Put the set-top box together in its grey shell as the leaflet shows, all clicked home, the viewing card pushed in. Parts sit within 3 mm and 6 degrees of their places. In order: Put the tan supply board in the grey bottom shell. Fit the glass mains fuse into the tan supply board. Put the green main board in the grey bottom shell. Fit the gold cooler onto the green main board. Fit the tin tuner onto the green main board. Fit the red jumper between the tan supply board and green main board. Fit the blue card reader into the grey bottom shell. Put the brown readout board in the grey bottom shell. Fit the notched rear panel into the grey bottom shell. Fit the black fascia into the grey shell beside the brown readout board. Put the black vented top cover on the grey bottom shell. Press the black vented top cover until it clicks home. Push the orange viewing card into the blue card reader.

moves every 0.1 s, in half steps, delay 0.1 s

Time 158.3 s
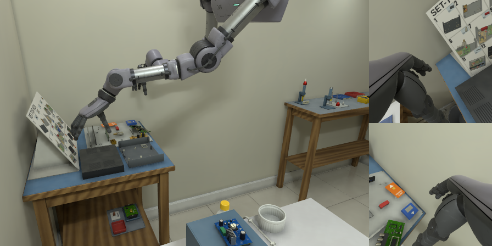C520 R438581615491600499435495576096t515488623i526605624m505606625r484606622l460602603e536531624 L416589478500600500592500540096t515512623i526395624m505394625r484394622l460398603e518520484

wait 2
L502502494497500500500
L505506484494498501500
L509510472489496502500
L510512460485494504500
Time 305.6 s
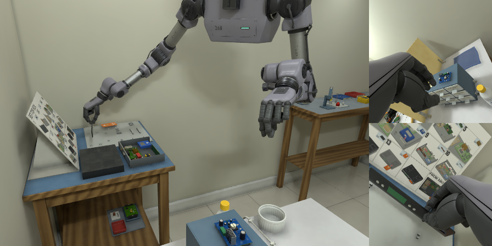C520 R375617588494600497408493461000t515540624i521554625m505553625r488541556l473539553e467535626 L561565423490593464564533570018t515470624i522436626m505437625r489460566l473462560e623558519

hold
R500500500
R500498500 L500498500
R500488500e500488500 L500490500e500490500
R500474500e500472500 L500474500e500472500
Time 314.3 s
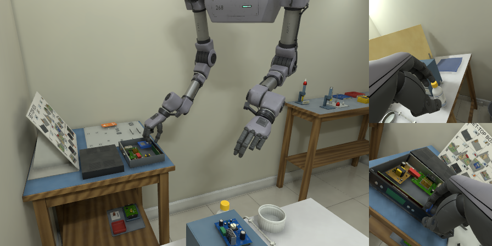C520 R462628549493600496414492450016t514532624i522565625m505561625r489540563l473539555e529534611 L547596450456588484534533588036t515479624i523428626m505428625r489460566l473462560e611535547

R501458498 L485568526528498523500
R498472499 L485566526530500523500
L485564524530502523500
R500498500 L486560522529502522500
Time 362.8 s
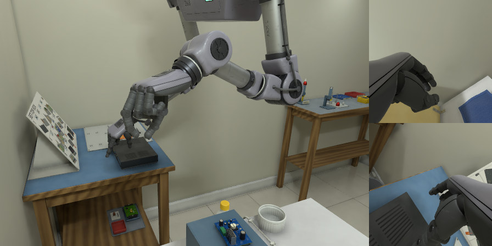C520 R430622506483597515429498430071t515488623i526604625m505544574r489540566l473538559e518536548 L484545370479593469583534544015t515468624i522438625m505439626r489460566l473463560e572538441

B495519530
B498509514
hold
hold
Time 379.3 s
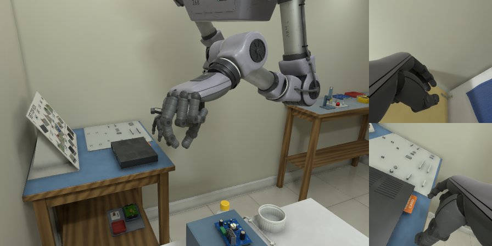C520 R468620551483598494468501595051t515502625i525592626m505543574r489540566l473538560e539523558 L499545363481593468580533550015t515468624i522438625m505439626r489460566l473463560e584538439

R503480502
Rt500499500
hold
hold
hold
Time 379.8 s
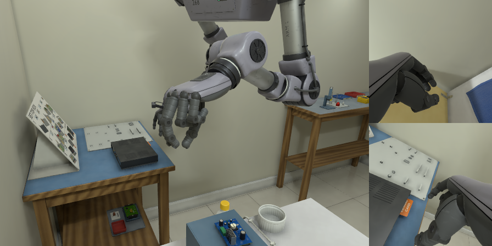C520 R469615552483598494468501595053t515500624i525592626m505543574r489540566l473538560e543519559 L499545363481593468580533550015t515468624i522438625m505439626r489460566l473463560e584538439

R508484503t500497500i500503500 Lt500504500i500496500m500496500
R517468508t500494500i500506500 Lt500507500i501493500m500492500
R523460512t500491500i501509500 Lt500510500i501490500m500489500
R522460511t501490499i501510499 Lt500511500i501489500m500489500
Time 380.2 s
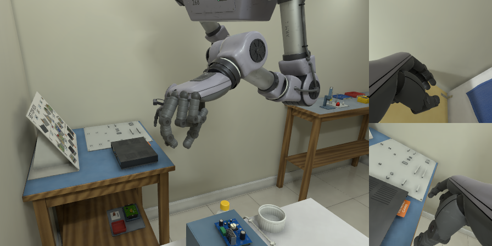C520 R471611553483598494468501595059t515496624i525597626m505543574r489540566l473538560e545517560 L499545363481593468580533550024t515473624i522434625m505434625r489460566l473463560e584538439

R522460511 Lt500512500i501488500m500489500
R520462510t500497499 Lt500511500i501490500m500490500
R512476507
R506490502 Li500497500
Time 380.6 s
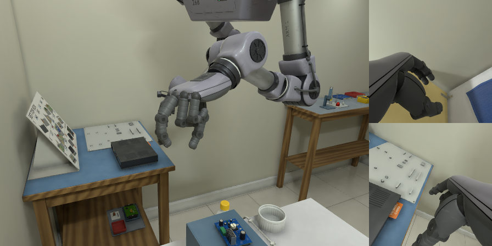C520 R475603555483598494468501595071t515488623i526605625m505543574r489540566l473538560e551511562 L499545363481593468580533550051t515486624i523420625m505420626r489460566l473463560e584538439

hold
R500500500 Li500499500
hold
hold
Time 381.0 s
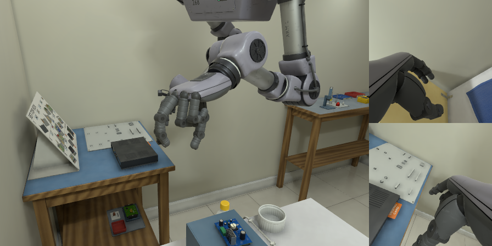C520 R475603555483598494468501595071t515488623i526605625m505543574r489540566l473538560e552509562 L499545363481593468580533550055t515488624i524419625m505418626r489460566l473463560e584538439

hold
hold
hold
hold
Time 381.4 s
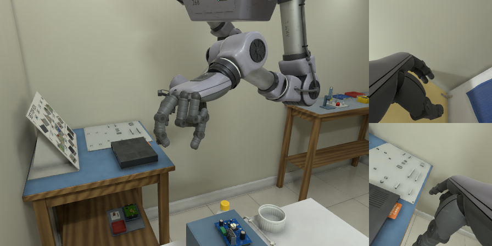C520 R475603555483598494468501595072t515488623i526605625m505543574r489540566l473538560e552509562 L499545363481593468580533550055t515488624i524418625m505418626r489460566l473463560e584538439

hold
hold
hold
hold
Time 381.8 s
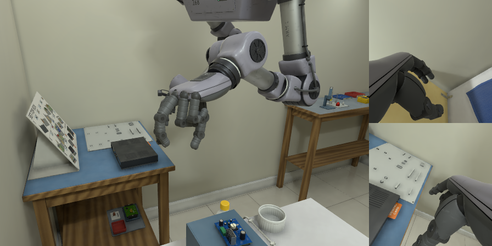C520 R475603555483598494468501595072t515488623i526605625m505543574r489540566l473538560e552509562 L499545363481593468580533550055t515488624i524418625m505418626r489460566l473463560e584538439

done
